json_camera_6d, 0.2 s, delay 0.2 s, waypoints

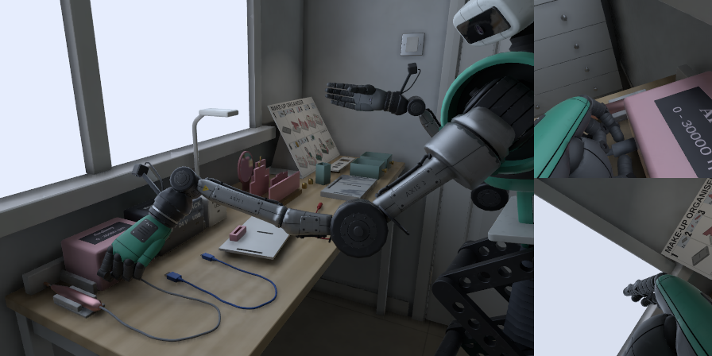R 215 -262 1111, -92 -5 -39, -36 -28 89, 96, tips 15 -12 123, 21 106 124, 4 106 125, -13 107 122, -28 104 102. L -284 189 736, -37 81 44, 44 -26 86, 8, tips 17 -30 106, 18 -62 108, 6 -44 64, -10 -42 57, -22 -42 51. Base. Camera 417, -1 -96 -29
{"right": {"position": [0.215, -0.262, 1.111], "rotation": [0.156, -0.960, -0.234, -0.359, -0.276, 0.892], "gripper": 0.096, "thumb": [0.015, -0.012, 0.123], "index": [0.021, 0.106, 0.124], "middle": [0.004, 0.106, 0.125], "ring": [-0.013, 0.107, 0.122], "little": [-0.028, 0.104, 0.102]}, "left": {"position": [-0.284, 0.189, 0.736], "rotation": [-0.815, -0.517, 0.262, 0.443, -0.263, 0.857], "gripper": 0.008, "thumb": [0.017, -0.030, 0.106], "index": [0.018, -0.062, 0.108], "middle": [0.006, -0.044, 0.064], "ring": [-0.010, -0.042, 0.057], "little": [-0.022, -0.042, 0.051]}, "base": [0.000, 0.000, 0.000]}

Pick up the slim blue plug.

{"right": {"position": [0.215, -0.263, 1.111], "rotation": [0.156, -0.959, -0.235, -0.359, -0.277, 0.891], "gripper": 0.096, "thumb": [0.015, -0.012, 0.123], "index": [0.021, 0.106, 0.124], "middle": [0.004, 0.106, 0.125], "ring": [-0.013, 0.107, 0.122], "little": [-0.028, 0.104, 0.102]}, "left": {"position": [-0.274, 0.169, 0.725], "rotation": [-0.815, -0.517, 0.262, 0.442, -0.263, 0.858], "gripper": 0.012, "thumb": [0.018, -0.028, 0.107], "index": [0.018, -0.066, 0.108], "middle": [0.006, -0.044, 0.074], "ring": [-0.010, -0.041, 0.065], "little": [-0.021, -0.040, 0.057]}, "base": [0.000, 0.000, 0.000]}
